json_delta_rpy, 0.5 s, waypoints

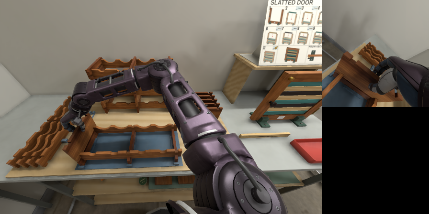R 563 6 954, 1 1 -100, 66 75 1, 20, tips 10 23 104, 18 56 105, 4 56 105, -9 36 46, -17 29 51. Base. Head -42 42. Camera 114 -57 1350, 55 -49 -67, -66 -75 0

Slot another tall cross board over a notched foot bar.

{"arm": {"position": {"x": -18.1, "y": -31.9, "z": 34.6}, "rotation": {"roll": 0.1, "pitch": 0.1, "yaw": -1.6}, "grip": 0.07, "thumb": {"thumb_x": 3.9, "thumb_y": 8.2, "thumb_z": -1.6}, "index": {"index_x": 1.4, "index_y": -1.9, "index_z": -0.5}, "middle": {"middle_x": 1.3, "middle_y": -4.4, "middle_z": -1.3}, "ring": {"ring_x": 1.0, "ring_y": -2.0, "ring_z": 8.5}, "little": {"little_x": -1.0, "little_y": 4.1, "little_z": -1.0}}, "base": {"forward": 0.0, "left": -0.1, "turn_left": 0.0}}
